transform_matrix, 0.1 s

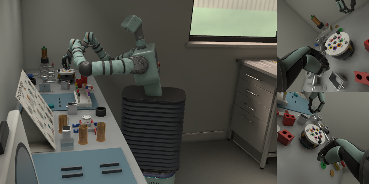R 589 -201 144, 0 0 -100, 76 65 0, 0, tips 14 34 104, 18 44 104, 3 44 104. L 607 45 147, -1 1 -100, -87 50 1, 8, tips 13 -30 104, 20 -51 105, 5 -49 105. Base. Camera -25 2100 713, 6 -95 -32, -99 -8 6
right matrix: -0.646 0.763 0.000 0.589 0.763 0.646 -0.002 -0.201 -0.002 -0.002 -1.000 0.144; gripper: 0.000; thumb: 0.014 0.034 0.104; index: 0.018 0.044 0.104; middle: 0.003 0.044 0.104
left matrix: -0.498 -0.867 -0.005 0.607 -0.867 0.497 0.008 0.045 -0.004 0.008 -1.000 0.147; gripper: 0.008; thumb: 0.013 -0.030 0.104; index: 0.020 -0.051 0.105; middle: 0.005 -0.049 0.105
base: 0.000 0.000 0.000

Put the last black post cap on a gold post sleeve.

right matrix: -0.646 0.763 0.000 0.589 0.763 0.646 -0.002 -0.202 -0.002 -0.001 -1.000 0.144; thumb: 0.014 0.036 0.104; index: 0.018 0.043 0.104
left matrix: -0.498 -0.867 -0.004 0.600 -0.867 0.498 0.002 -0.009 0.000 0.005 -1.000 0.154; gripper: 0.000; thumb: 0.015 -0.041 0.100; index: 0.019 -0.044 0.103; middle: 0.005 -0.045 0.103
